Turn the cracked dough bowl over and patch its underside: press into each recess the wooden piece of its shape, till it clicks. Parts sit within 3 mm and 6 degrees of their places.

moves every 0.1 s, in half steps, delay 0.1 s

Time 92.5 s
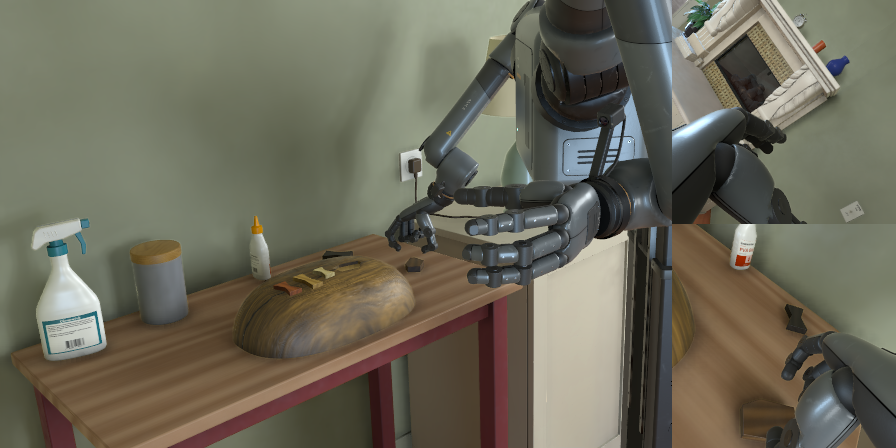C517 R537647683492598482418504558031t517514609i527579611m506544575r487540567e607524681 L528550432400496507507493600096t517513622i529394623m506393625r482393621e562470455

R516510511502484498500
R508504504
R504502502500498500500
hold
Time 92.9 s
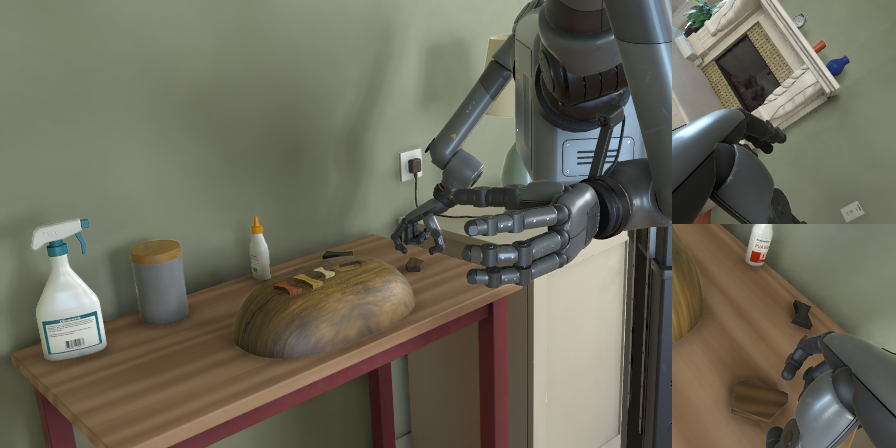C517 R540649685494598482413504549031t517514609i527579611m506544575r487540567e608525680 L527550432400496507507493600096t517513622i529394623m506393625r482393621e562470455

hold
Ri500500499
R496500496
R494502492
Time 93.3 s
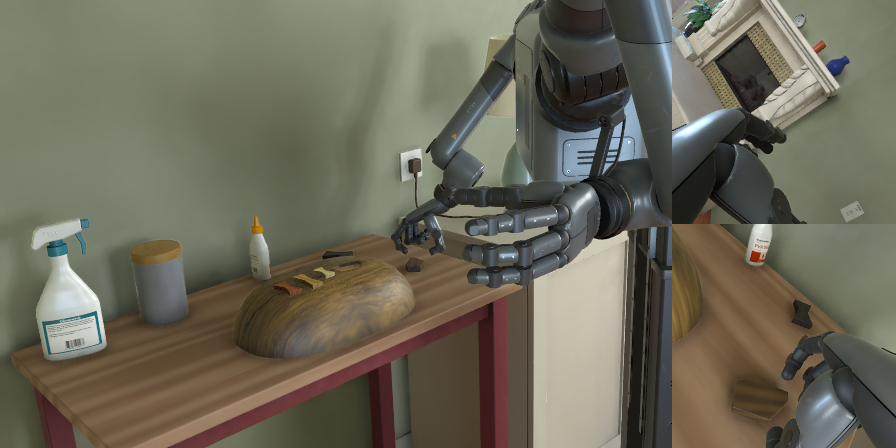C517 R540649685494598481413504549031t517514609i527579610m506544575r487540567e608525680 L527550432400496507507493600096t517513622i529394623m506393625r482393621e562470455

R492504492
R492504492e504510500
R494504494e504510500
R494504494500502500500e504510500
